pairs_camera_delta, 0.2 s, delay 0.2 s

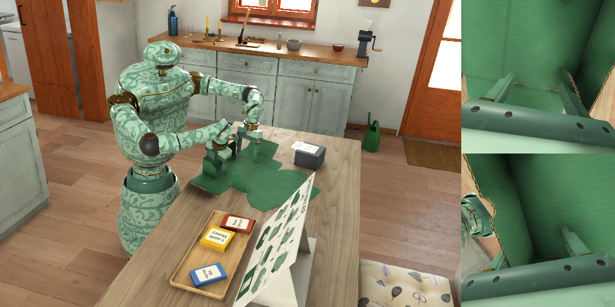R -65 55 1733, -14 72 67, 76 52 -39, 77. L 74 -2 1800, -13 91 39, -79 -33 52, 80. Base. Camera 893, 4 -88 -47

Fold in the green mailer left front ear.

R: position x=+0 y=+14 z=+7 rotation rx=+1.6 ry=-1.0 rz=+1.4 grip=+3 | L: position x=-25 y=+1 z=+0 rotation rx=-0.1 ry=-0.2 rz=+0.1 grip=+1 | base forward=+0 left=+0 turn_left=+0.0
